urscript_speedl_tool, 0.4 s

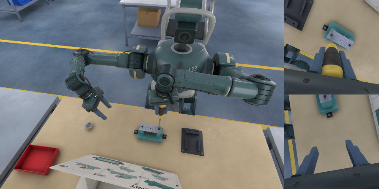R -179 642 474, 49 86 -10, -18 -1 -98, 60. L 80 574 424, 0 100 0, -99 0 -11, 29. Base. Camera 790, 0 74 67, 100 1 0

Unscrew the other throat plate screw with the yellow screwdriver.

speedl(in_tool([0.000, 0.000, 0.000, 0.00, 0.00, 0.00]), a=5) # right
rq_move(116) # right
speedl(in_tool([0.003, -0.004, 0.003, 0.01, -0.01, 2.13]), a=5) # left
rq_move(255) # left
set_base([0.000, 0.000, 0.000])
